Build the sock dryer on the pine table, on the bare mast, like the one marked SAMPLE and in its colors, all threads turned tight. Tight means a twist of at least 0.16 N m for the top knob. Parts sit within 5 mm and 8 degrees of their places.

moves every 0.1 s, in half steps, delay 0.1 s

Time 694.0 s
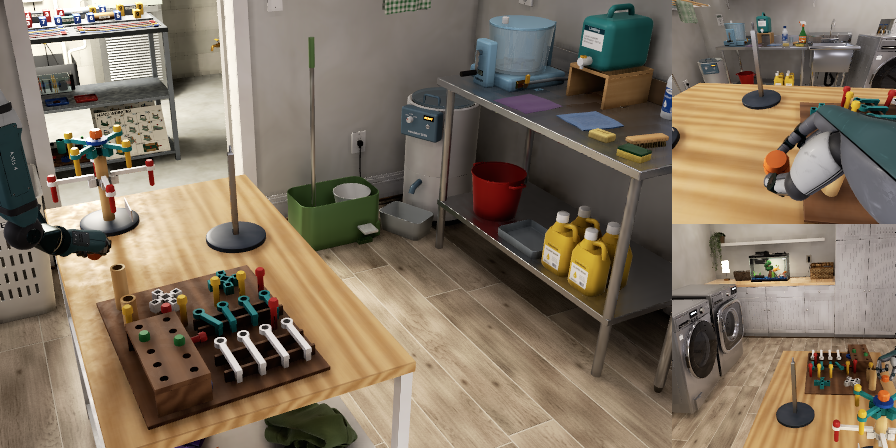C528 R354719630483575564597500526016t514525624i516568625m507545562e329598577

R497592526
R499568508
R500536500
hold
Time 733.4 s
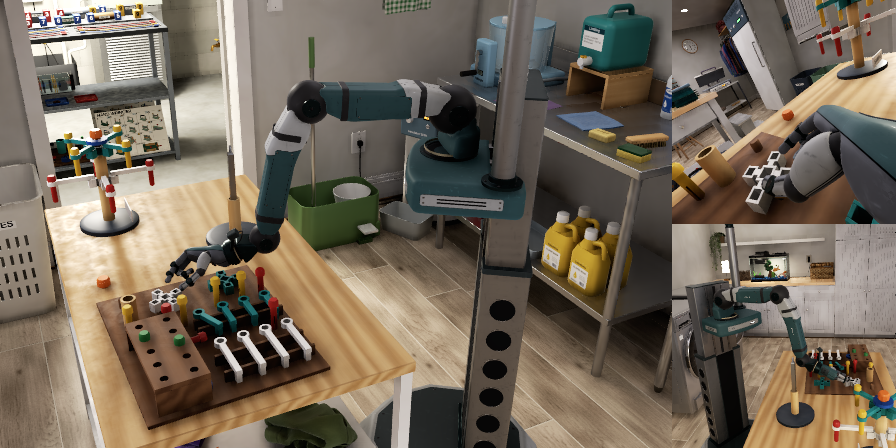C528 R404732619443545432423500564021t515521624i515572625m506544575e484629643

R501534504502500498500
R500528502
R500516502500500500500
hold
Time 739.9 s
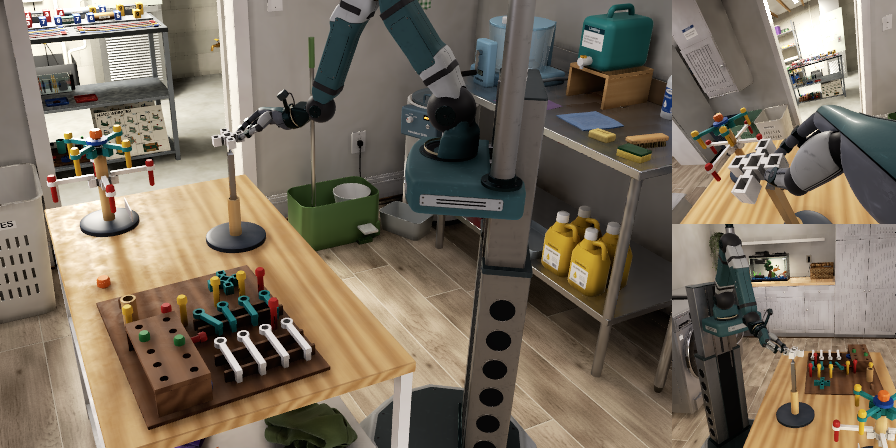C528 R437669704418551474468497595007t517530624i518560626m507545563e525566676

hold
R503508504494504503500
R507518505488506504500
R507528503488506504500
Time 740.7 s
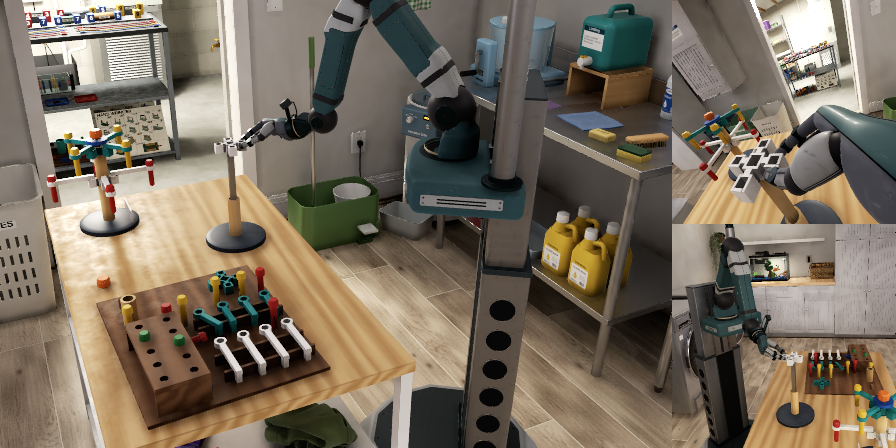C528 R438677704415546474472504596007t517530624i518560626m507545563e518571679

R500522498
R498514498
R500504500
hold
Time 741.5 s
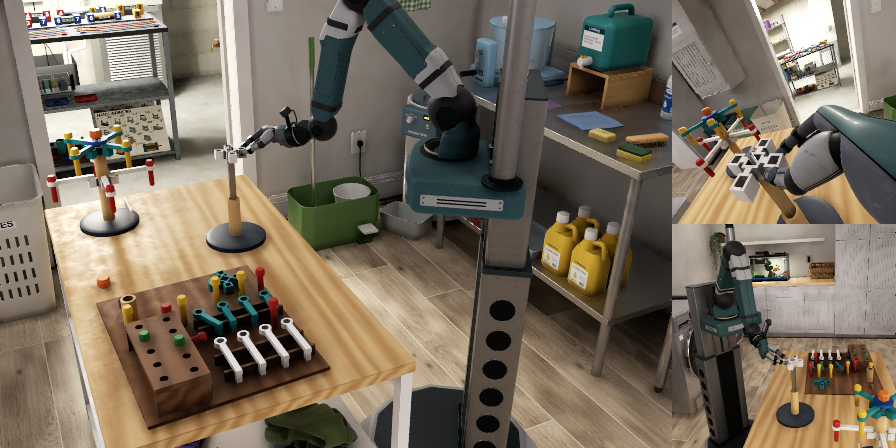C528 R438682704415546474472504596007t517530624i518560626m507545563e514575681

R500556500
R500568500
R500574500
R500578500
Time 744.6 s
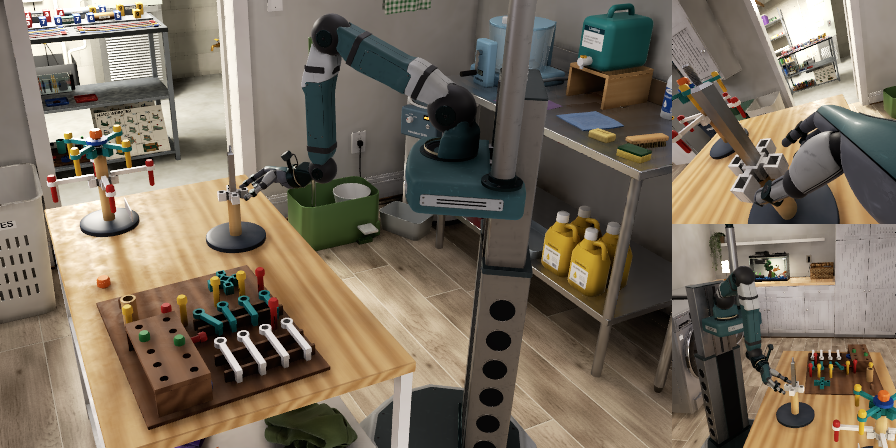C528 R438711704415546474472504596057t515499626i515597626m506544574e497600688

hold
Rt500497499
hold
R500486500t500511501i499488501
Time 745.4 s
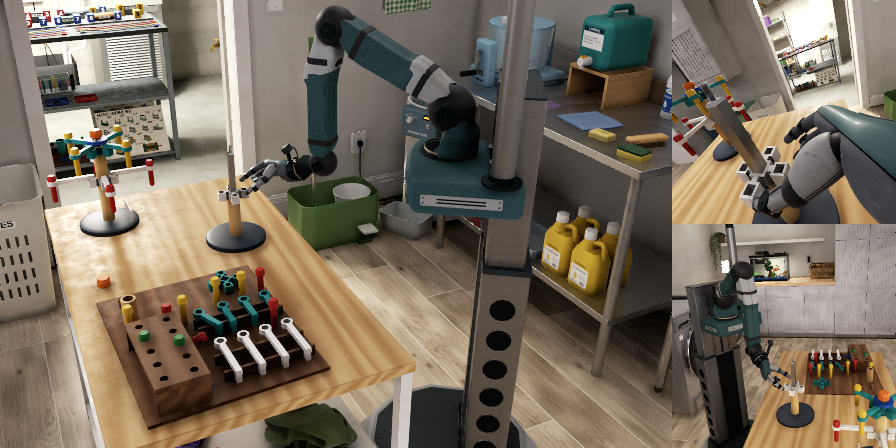C528 R439704701419552473468499595047t515504623i515590624m506544574e501591685

R520504422550454461500t501510485i501490485
R520508422550450461500t501511490i501491493
R520510422549448466500t501511495i501490498
R517510420547446468500t501508499i501495500
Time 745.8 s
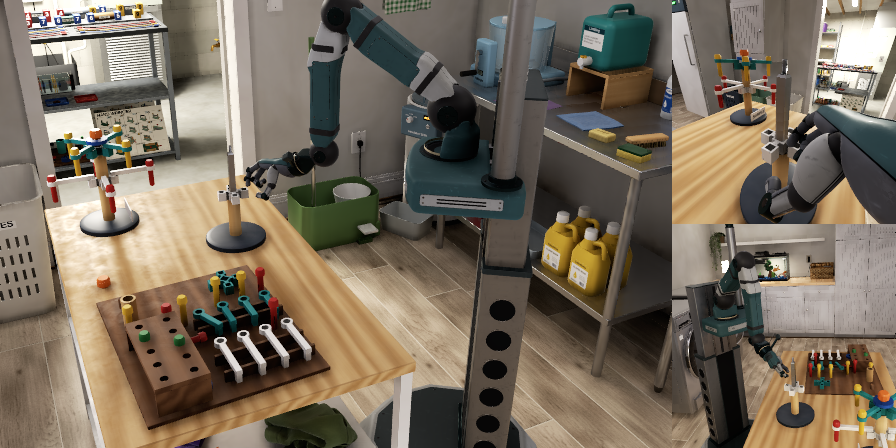C528 R444706686447581475436481574025t516519607i516574608m506544574e504583676

R517510420546444470500t500502499i500496500
R519512420546442470500i500498500
R519512420544440473500t500499500
R518512422543438477500t500503500
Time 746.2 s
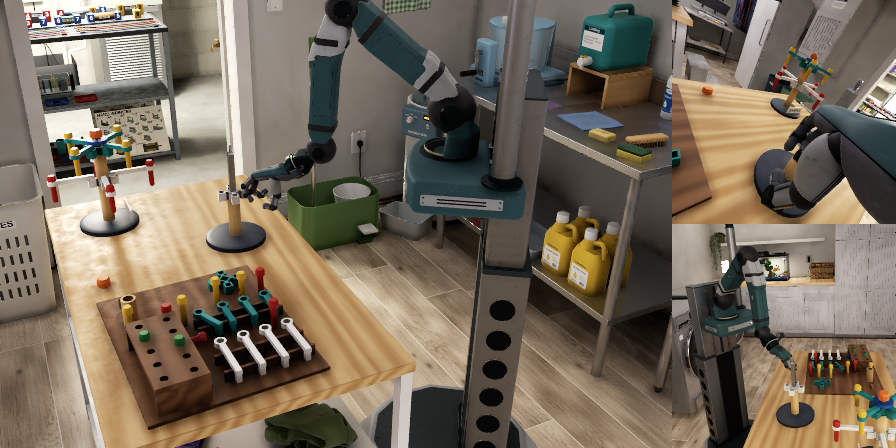C528 R450709671474596489408480535018t517523606i517568608m506544574e506578666

R520512422543436479500t500502499i500497499
R520514424541436481500t500503500i500499500
R522514423540434481500t500502499i500497499m500500499
R522514423540434483500t500501500i500501500m499500500
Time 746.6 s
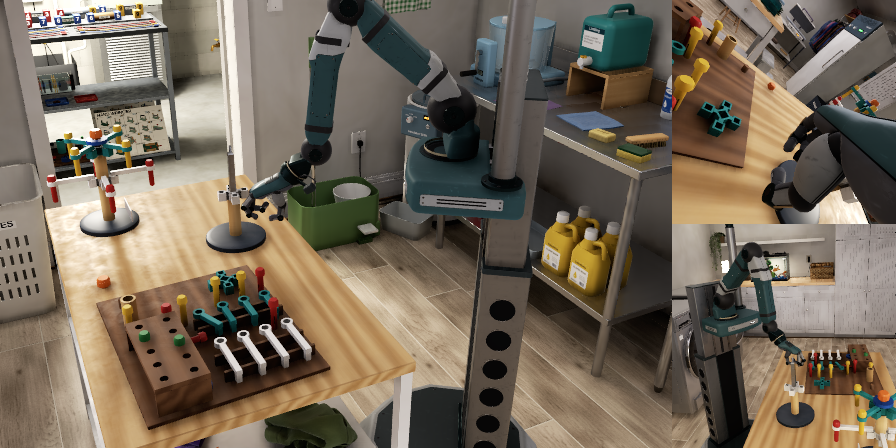C528 R454712656489599512402491485014t517526606i517566607m506544574e507576657

R522514423538432486500
R524514425536432486500m500500501
R527514427537432488500
R527514427535430490500
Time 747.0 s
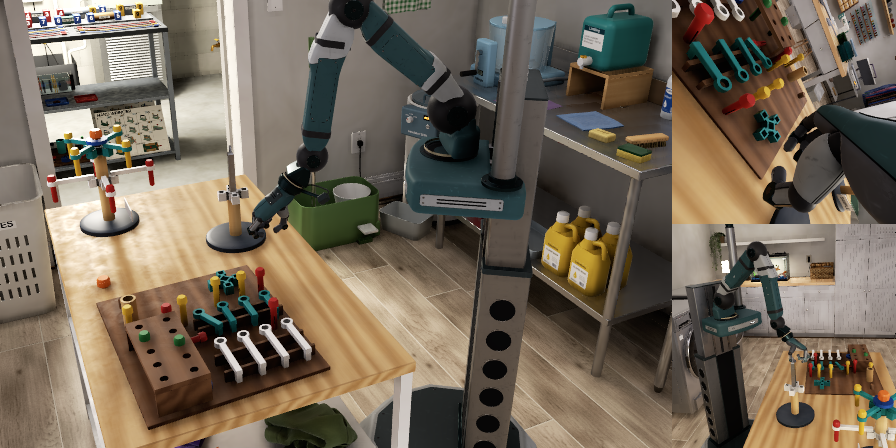C528 R459715642488593534421511440014t517526606i517567607m506544574e508576647

R527516429533430491500
R527516429533428491500
R527514431531428493500
R529514432529428493500
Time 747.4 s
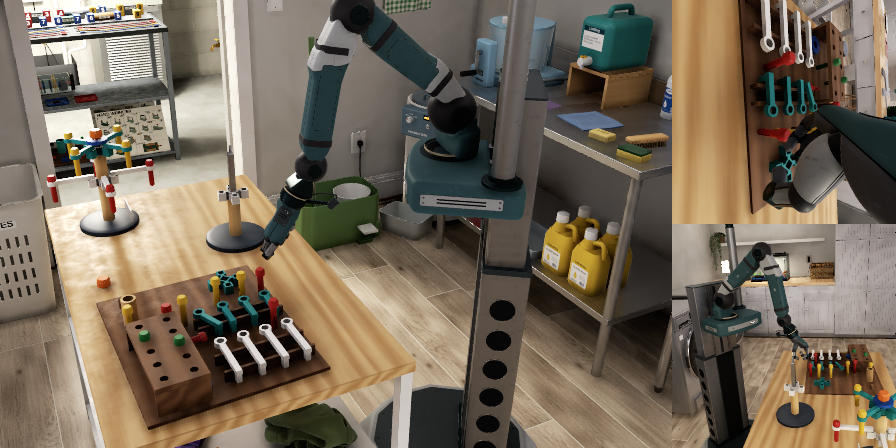C528 R464718629472584546462534414014t517526606i517567607m506544575e510578637

R529514432527428494500
R529514432528426495500
R530514434526426496500
R528514435526426496500
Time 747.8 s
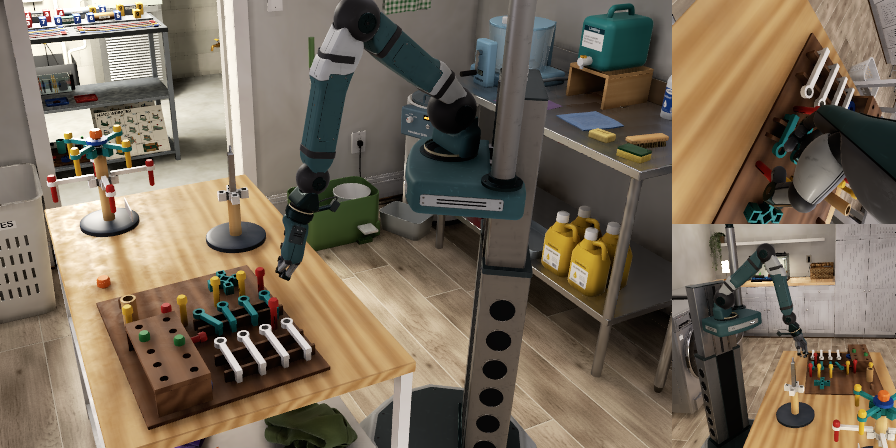C528 R469721615451576542510553416014t517526606i517567607m506544575e512580627

R528516437525426494500
R528514437523424494500
R528514437521424494500
R528514437521424494500
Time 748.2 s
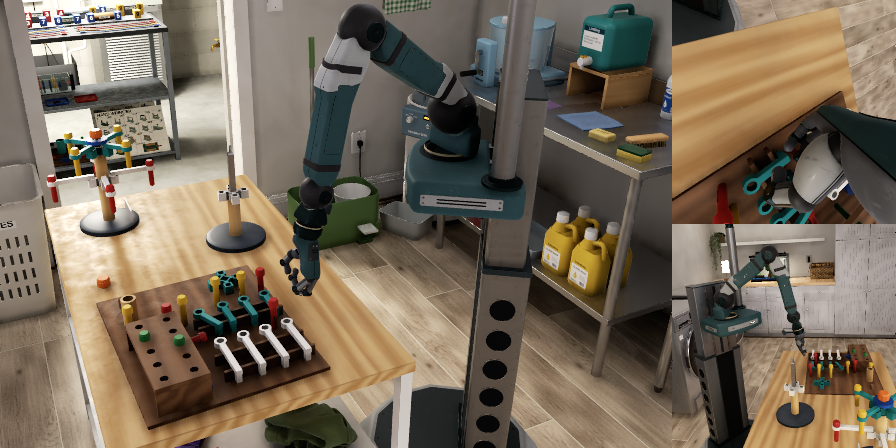C528 R474724601435572524552565444014t517526606i517567607m506544575e514583618

R526514437519424495500
R524514437517424495500
R522514438517426493500
R520514438517428491500
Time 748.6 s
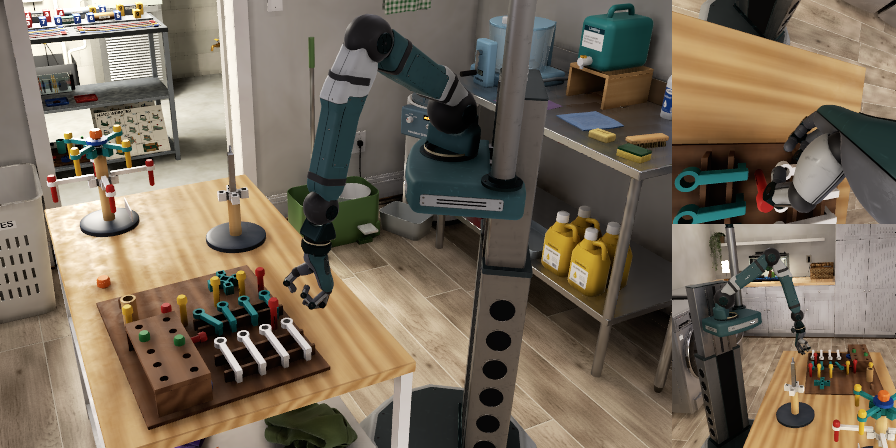C528 R479727587432574497573567489014t517526606i517567607m506544575e517587610

R518516438515430491500
R511520445511440492500
R503522455509454494500
R499518470505472495500
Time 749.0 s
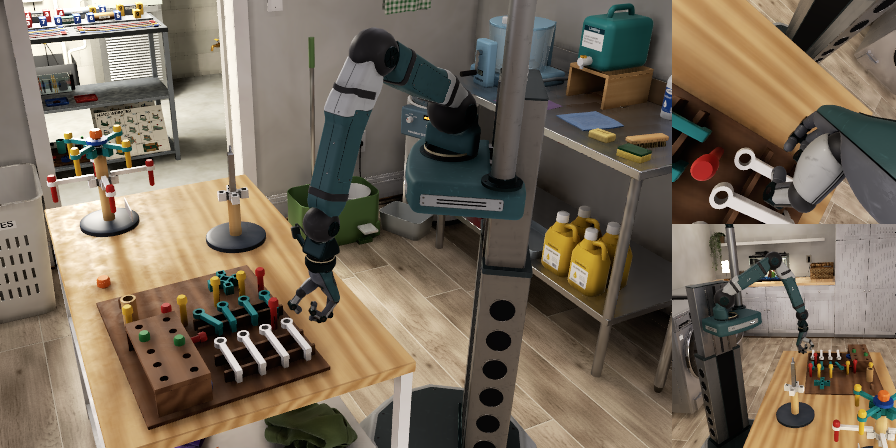C528 R482731574444579475573561531014t517526606i517567607m506544575e518593603

R498510486502488498500
hold
hold
hold
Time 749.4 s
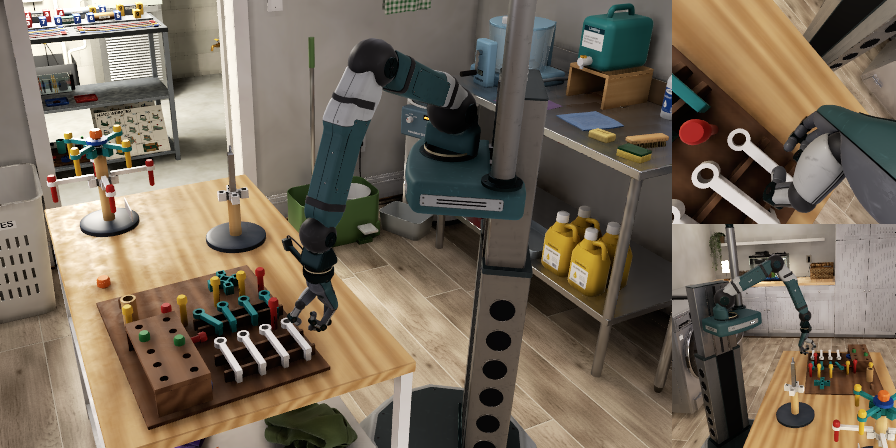C528 R482733571447580472570560538014t517526606i517567607m506544575e518595602

R491510497
R483522495
R481526495500502500500
R485522494
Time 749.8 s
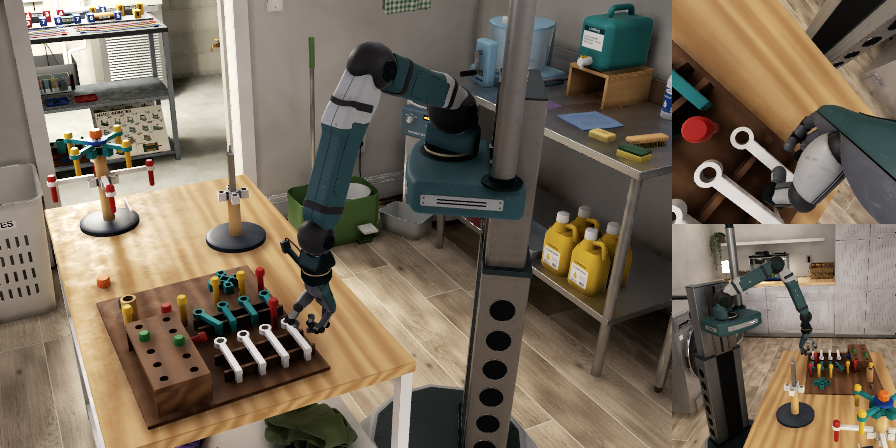C528 R480736571447580472571560538014t517526606i517567607m506544575e516599601

R491514497
R498504498
R500500500
Rt501504500i501496500
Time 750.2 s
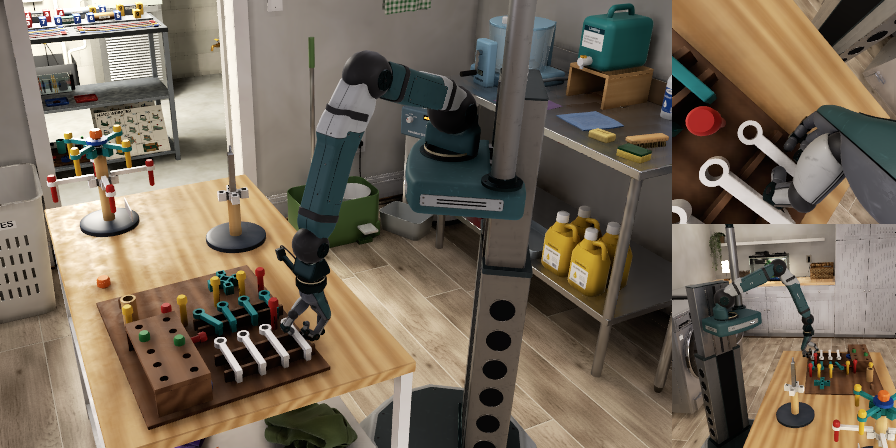C528 R478738570447580472571560537014t517526606i517567607m506544575e515601601

hold
Ri500495500
Rt500502500i500496500
Rt500502500i500496500
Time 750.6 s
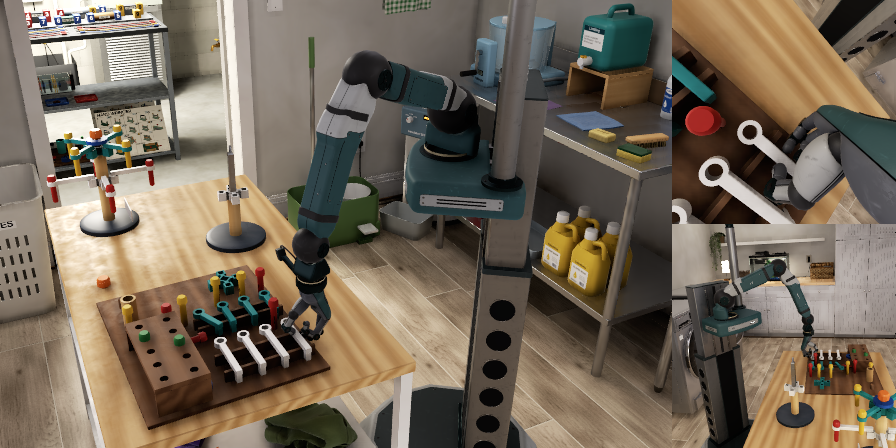C528 R478738570447580472571560537007t518531606i518562607m506544575e515601601

Rt500502500i500495500
Rt500503500i500495500
Rt500500499i500499499m500500499
Rt500502499i500498498m500500497
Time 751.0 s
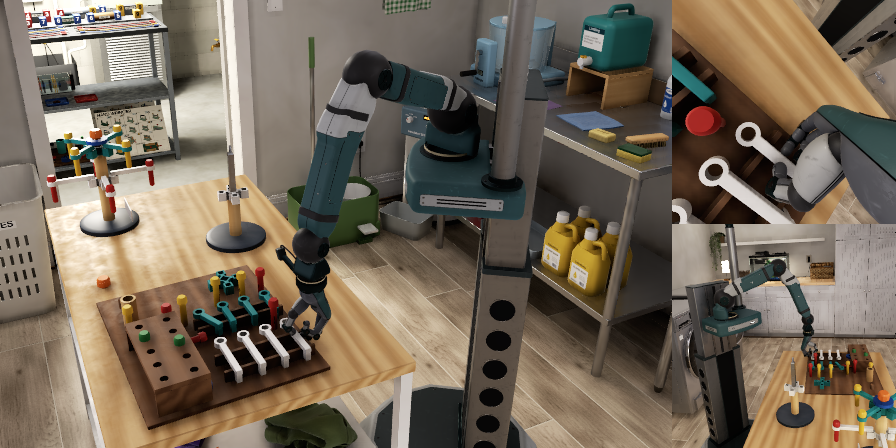C528 R478738570447580472571560537005t517531606i518559608m506544574e515601601

hold
Rt501504499i501497499m500500497
Rm500500497
Rm500500497
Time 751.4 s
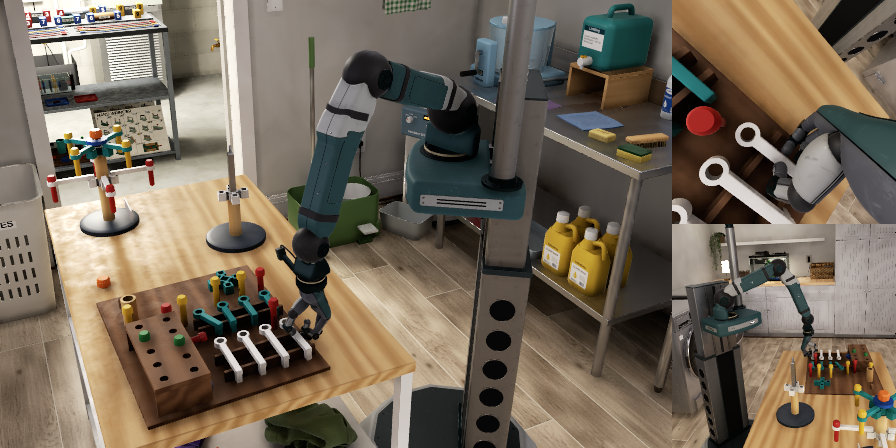C528 R478738570447580472571560537004t518532606i519560608m506544570e515601601

Ri500496498m500500497
hold
R500498502m500500497
R500478500
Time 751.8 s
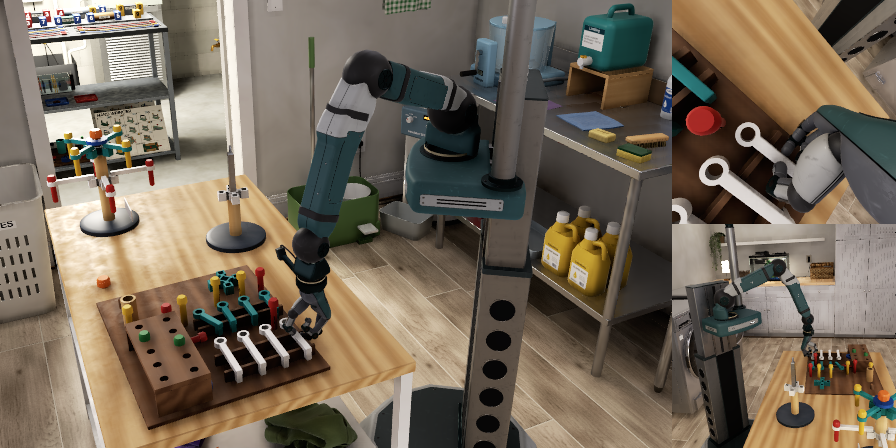C528 R478738570447580472571560537004t518532607i518560608m506544567e515600601

R500452500
R500432500t500503498m500501498
R499424504500504500500
R493428517500524500500
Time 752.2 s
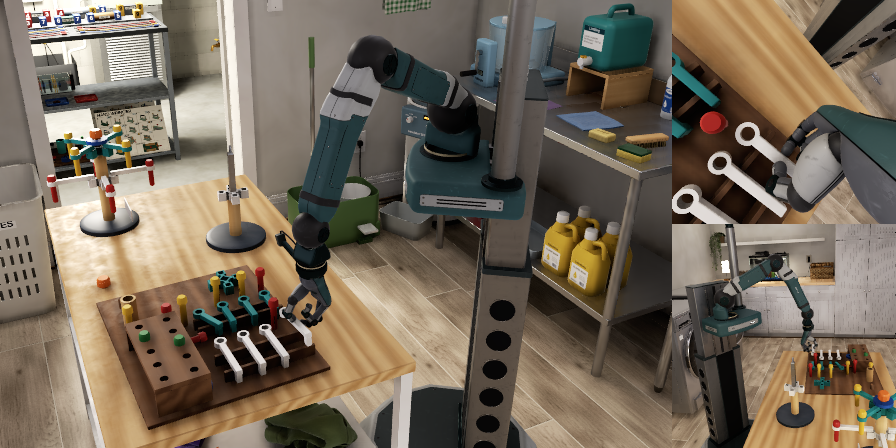C528 R478725570446580473571560536005t518532606i518560608m506545564e519591605

R486438537500548500500
R481450548500564500500
R478458552500570500500
R476464555500574500500
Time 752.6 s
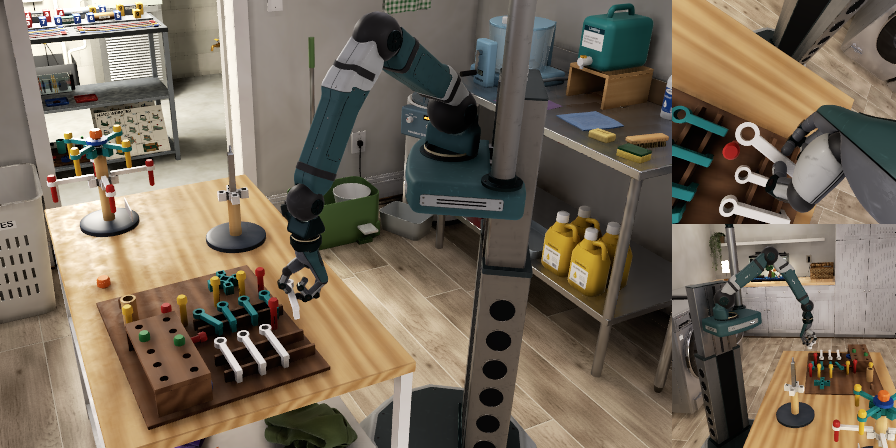C528 R474714580440580496580560505005t518532606i518560608m506545564e520583612

R475466557500576500500
R475466555498578500500
R475466555498578500500
R473466555500578500500
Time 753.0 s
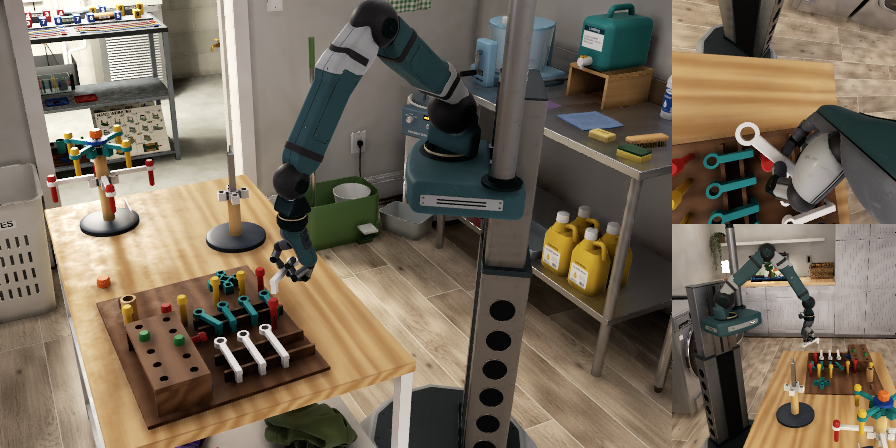C528 R469707593446580528569561461005t518532606i518560608m506545564e519578620

R471466557500578500500
R471466557500578500500
R471466555498578500500
R473468555498578500500
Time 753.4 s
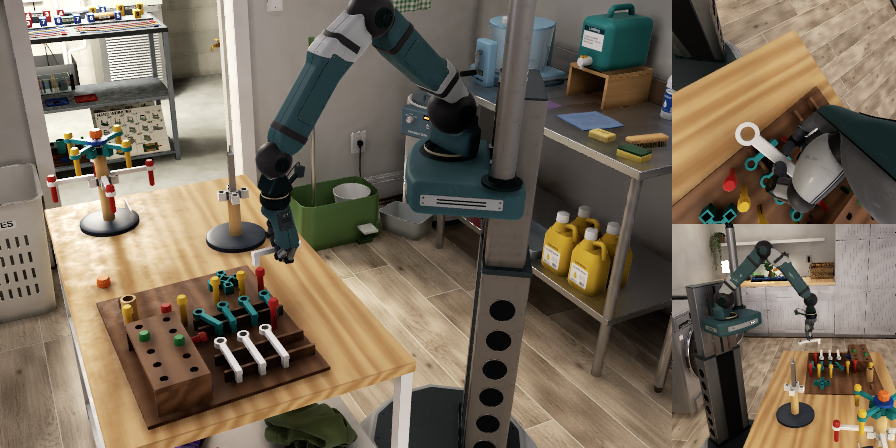C528 R464700606470580552538560430005t518532606i518560608m506545564e517575627

R471468557498580500500
R471468559498578500500
R469468560498578500500
R471468559498578500500
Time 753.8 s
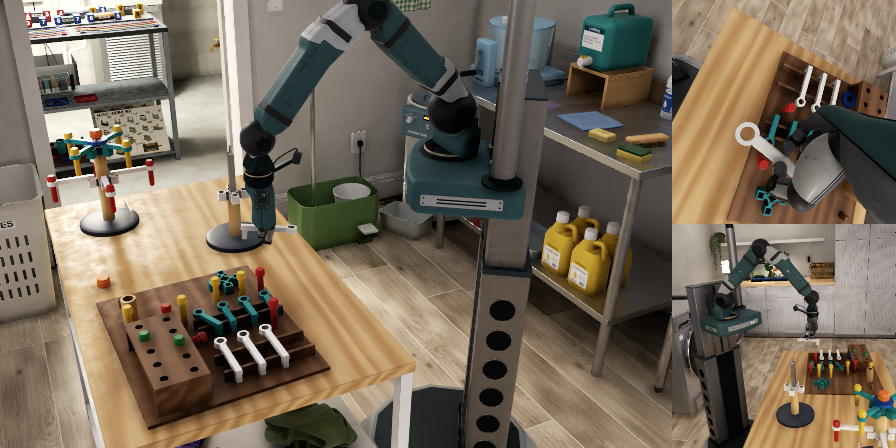C528 R459693618502580559493559420005t518532606i518560608m506545564e516573636

R471468559498578500500
R472468561498578500500
R472468561498578500500
R472468563498578500500
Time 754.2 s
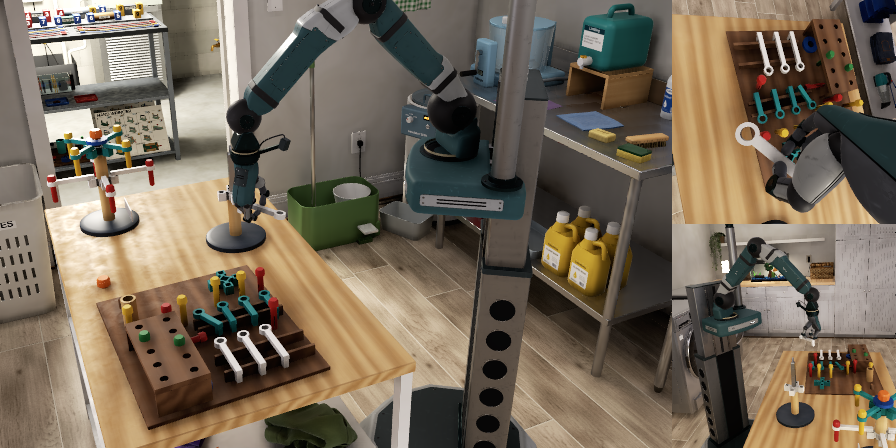C528 R455686630534581547450558436005t518532606i518560608m506545564e515571644

R474468563498576500500
R474470565498578500500
R474468565498578500500
R474468565498578500500
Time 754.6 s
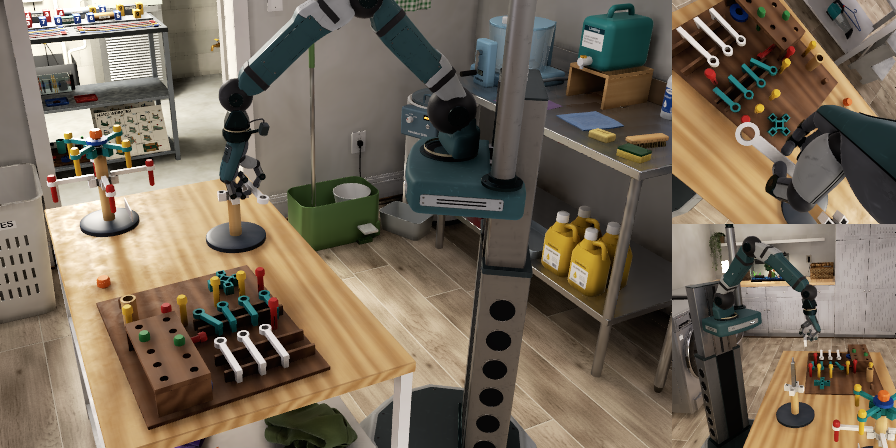C528 R450680643554582521423557472005t518532606i518560608m506545564e515570652

R478468566498576500500
R478468566498576500500
R478468566498578500500
R479468568498578500500
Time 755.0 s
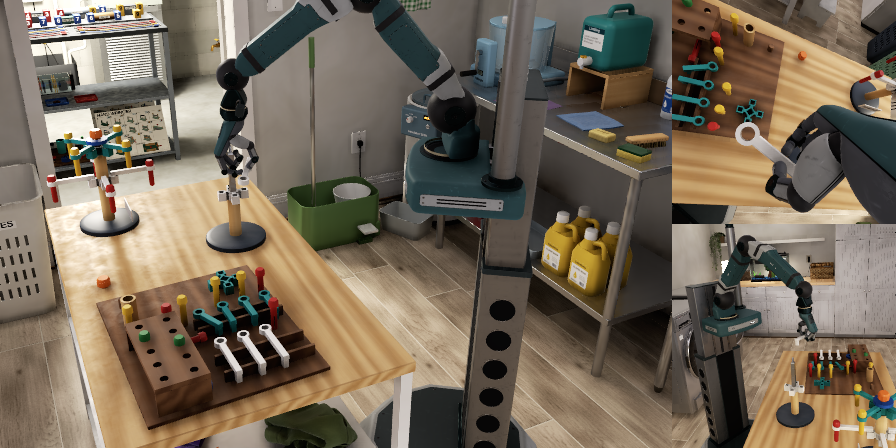C528 R445673655556582487420557517005t518532606i518560608m506545564e516569659

R481466568498578502500
R483466568498578502500
R483466568498578502500
R483468568498576500500
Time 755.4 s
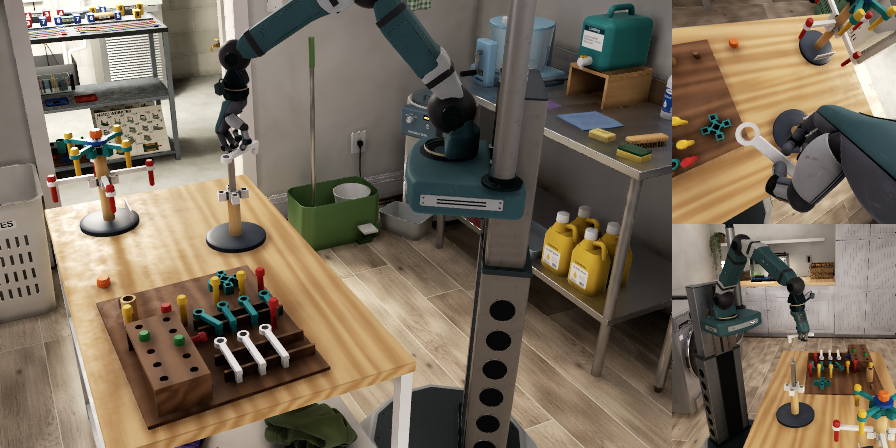C528 R441666669539582458441557557005t518532606i518560608m506545564e519567665

R480468566496576501500
R482466566496578501500
R483464568496578503500
R483464568496578503500
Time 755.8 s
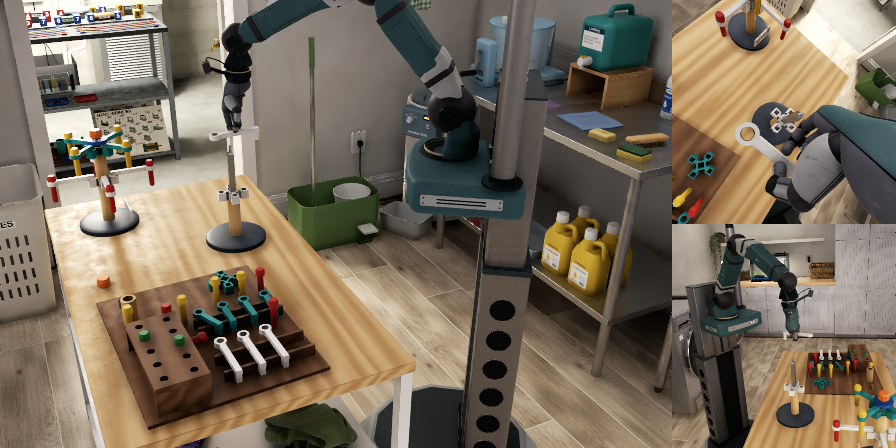C528 R436659682509581442480558579005t518532606i518560608m506545564e520567670

R482464566496578503500
R482466566496578501500
R482464566496576501500
R482464566496578503500
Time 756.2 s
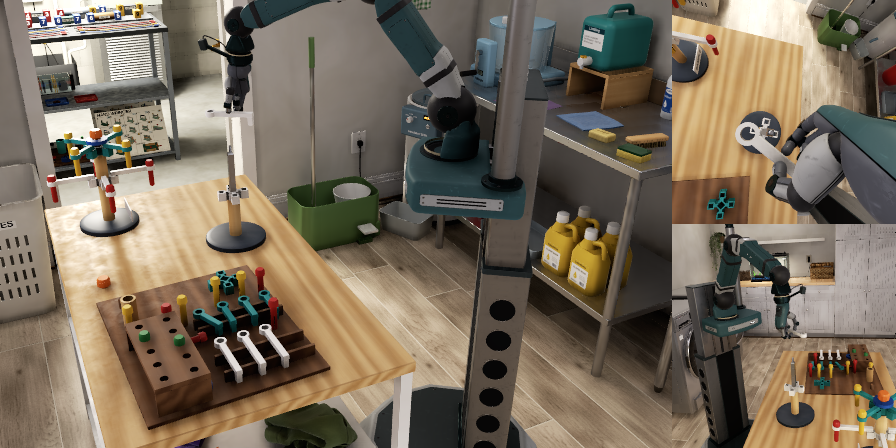C528 R431651696476580445524560576005t518532606i518560608m506545564e521567674

R480466564496578503500
R480474566496578503500
R478488564496578503500t499503498
R480526562496574503500
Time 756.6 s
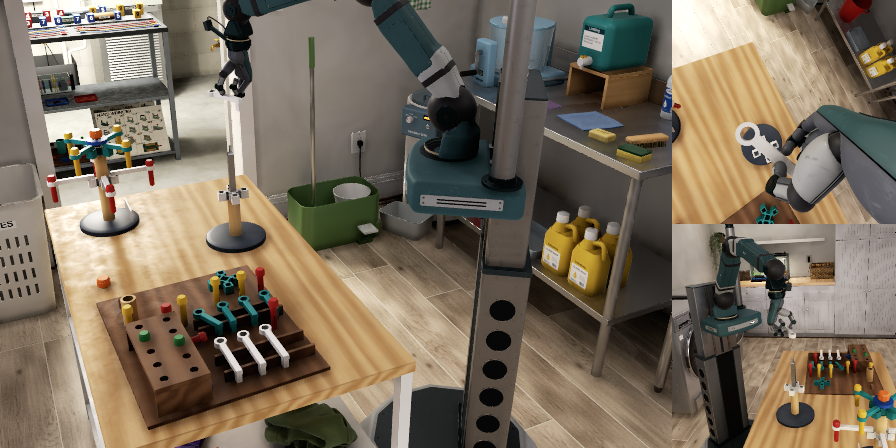C528 R426646710448578465560562550005t518532606i518560608m506545564e519570678

R480564554496566503500
R484600539498548502500
R490620524498528502500
R498628511500512500500
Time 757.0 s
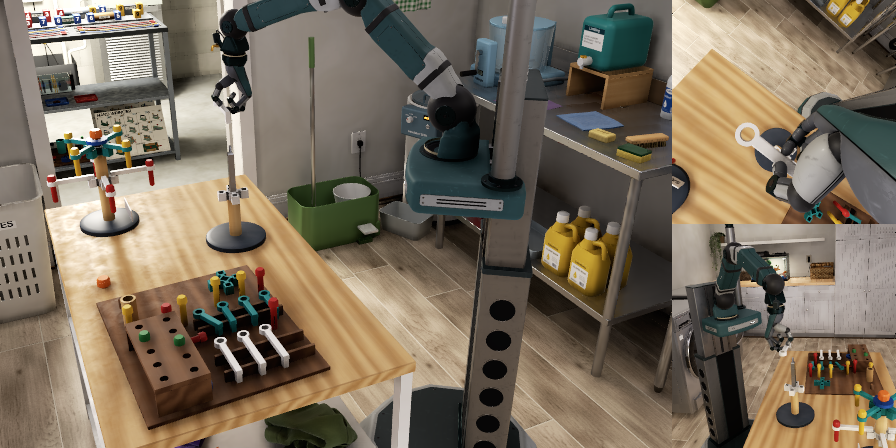C528 R422664720438577485573564525005t518533606i518560608m506545564e512578683

R500630502
R502628500
R502622500
R502598500
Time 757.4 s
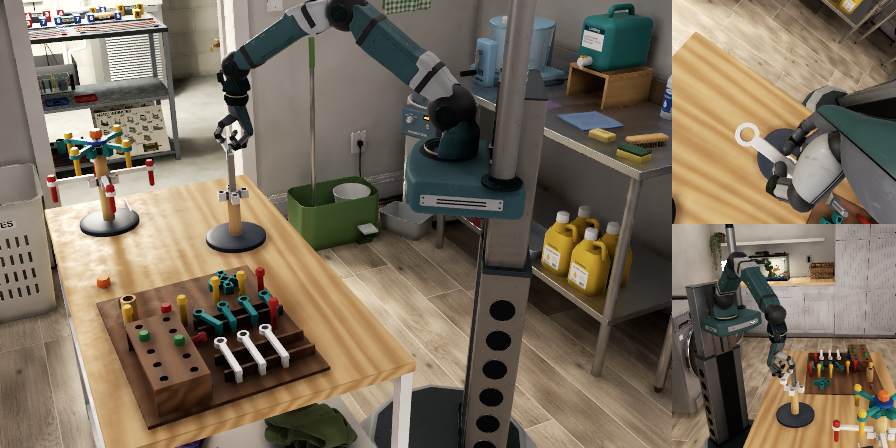C528 R422691720438577485573564524005t518533606i518560608m506545564e504588686

R502570500
R500536500
hold
R500498500
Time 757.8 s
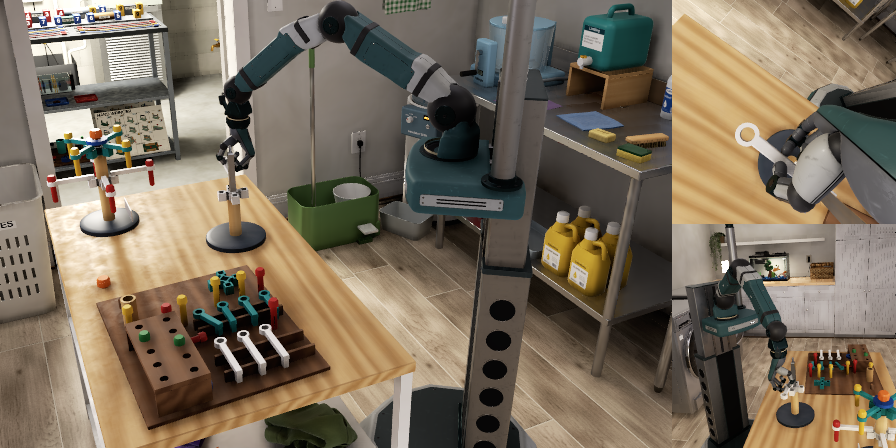C528 R422701720438577485573564524005t518533606i518560608m506545564e501592687

hold
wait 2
R500510500501502504500
R500520500503502506500
R500524498
